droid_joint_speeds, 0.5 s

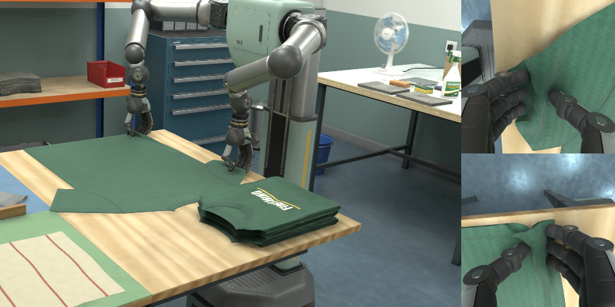R joints 90 60 -122 116 -61 -13 -38, 398 -323 18, -1 0 -100, -100 0 1, 20, tips 0 -20 145, 23 18 146, 0 18 146, -23 18 146. L joints 83 37 -121 133 -67 -27 2, 297 167 19, 0 0 -100, 100 1 0, 25, tips 0 21 144, 23 -21 146, 0 -22 146, -23 -21 146. Torso joints 772. Base. Camera 1603 1670 733, -61 -72 -32, -78 63 8

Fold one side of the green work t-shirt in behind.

[0.00, -0.02, 0.01, -0.04, 0.00, 0.02, -0.01, 0.97, 0.000, 0.012, 0.000, 0.000, -0.011, 0.000, 0.000, -0.013, 0.000, 0.000, -0.010, 0.000, 0.01, 0.01, 0.01, -0.03, 0.01, 0.03, -0.04, 0.92, 0.000, -0.014, 0.000, 0.000, 0.012, 0.001, 0.000, 0.011, 0.001, 0.000, 0.012, 0.001, 0.000, 0.000, 0.000, 0.000]
